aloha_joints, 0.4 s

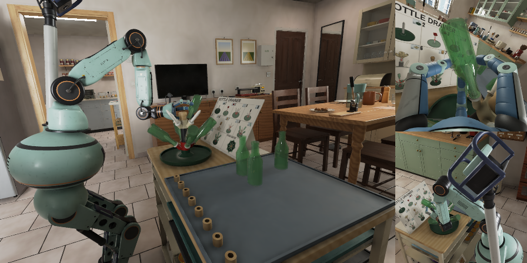R joints 5 40 135 37 -94 99, 467 -199 222, 74 -67 1, -67 -74 -10, 48, tips 0 -28 145, 34 20 146, -25 15 146. Torso joints 232. Base. Camera -122 -1000 344, 59 77 -23, 78 -62 -6
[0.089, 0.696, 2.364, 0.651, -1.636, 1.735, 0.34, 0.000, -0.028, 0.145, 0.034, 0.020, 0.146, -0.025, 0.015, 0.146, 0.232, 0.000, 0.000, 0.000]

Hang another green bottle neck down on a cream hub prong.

[0.090, 0.696, 2.364, 0.651, -1.637, 1.737, 0.37, 0.000, -0.031, 0.146, 0.037, 0.021, 0.146, -0.028, 0.017, 0.146, 0.232, 0.000, 0.000, 0.000]
